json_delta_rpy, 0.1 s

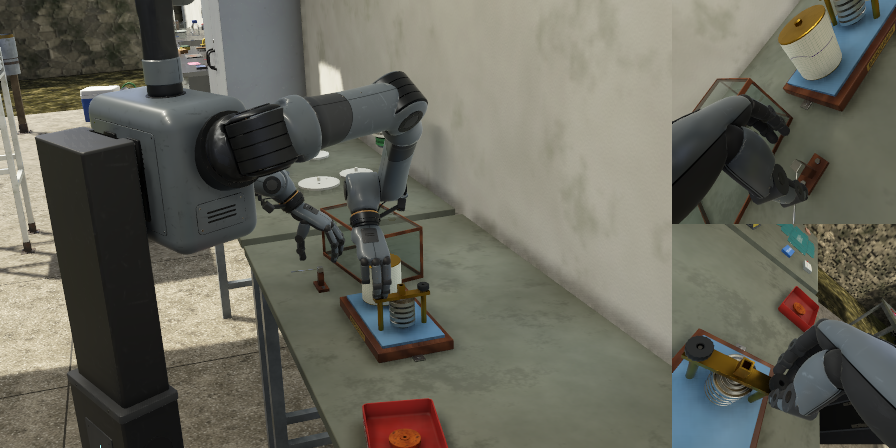R 447 -98 130, 0 -1 -100, -58 -81 1, 17, tips 16 27 123, 25 60 125, 6 60 124, -13 40 59. L 548 225 92, 0 0 -100, -62 78 0, 64, tips 17 -6 124, 27 -87 125, 6 -87 124, -16 -87 121. Base. Camera -629 -1216 837, 61 71 -34, 74 -67 -6

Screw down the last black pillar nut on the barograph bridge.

{"right": {"position": {"x": -0.6, "y": 0.2, "z": 0.0}, "rotation": {"roll": 0.1, "pitch": 0.0, "yaw": -12.0}, "grip": 0.02}}
